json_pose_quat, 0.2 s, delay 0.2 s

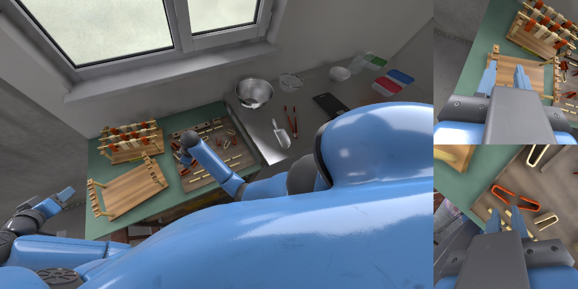R 426 3 118, 3 21 -98, 83 -55 -9, 22. L 401 439 291, 72 0 -70, 14 -98 14, 34. Base. Camera 92 -26 827, 47 -19 -86, -38 -92 0
{"right": {"position": [0.426, 0.003, 0.118], "rotation": [0.088, -0.878, -0.467, -0.064], "gripper": 0.022}, "left": {"position": [0.401, 0.439, 0.291], "rotation": [0.037, 0.917, 0.090, 0.388], "gripper": 0.034}, "base": [0.000, 0.000, 0.000]}

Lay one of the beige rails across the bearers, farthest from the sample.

{"right": {"position": [0.390, -0.086, 0.089], "rotation": [0.097, -0.795, -0.593, -0.083]}, "left": {"position": [0.401, 0.439, 0.290]}}
